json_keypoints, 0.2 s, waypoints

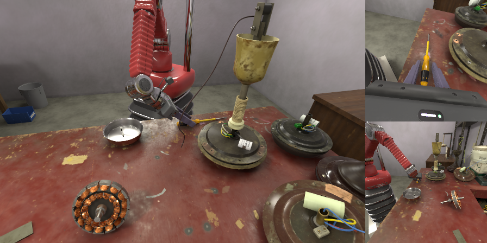R 419 437 20, -56 50 -67, 66 75 0, 39. Camera 1030 728 479, -73 -39 -57, -50 87 4
{"arm": {"points": [486.5, 377.4, 99.9, 399.8, 414.6, 19.9, 439.1, 459.2, 20.2]}}

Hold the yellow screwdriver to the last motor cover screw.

{"arm": {"points": [485.9, 378.2, 98.1, 412.3, 429.9, 18.1, 425.9, 445.3, 18.2]}}
